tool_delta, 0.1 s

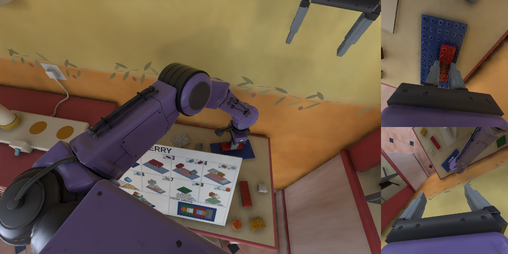R 273 208 370, 0 100 0, -89 0 46, 94. L 192 698 394, 0 100 -1, -12 1 99, 25. Base. Camera 738, 0 82 57, 100 0 0

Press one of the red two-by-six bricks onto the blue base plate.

R500500501 L500502513504500500489 B500500500
